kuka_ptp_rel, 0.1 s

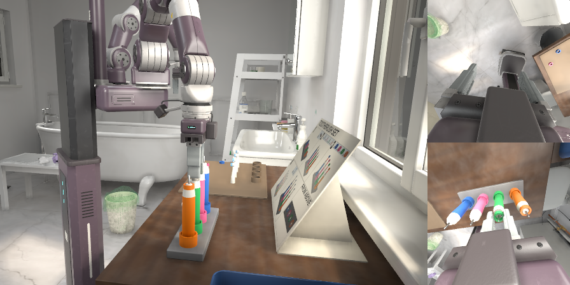R joints 100 33 40 74 0 34 -58, -11 -605 171, 0 1 -100, -68 -74 -1, 23. L joints 14 20 13 105 0 42 -14, 423 281 319, 0 0 -100, 0 -100 0, 94. Torso joints 834. Base. Camera -372 -1203 370, 56 81 -19, 83 -56 3

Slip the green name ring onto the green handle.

R: PTP_REL {A1 0.03, A2 0.40, A3 0.02, A4 -0.23, A5 0.00, A6 -0.19, A7 -0.03}
R: GRIP(18.7)
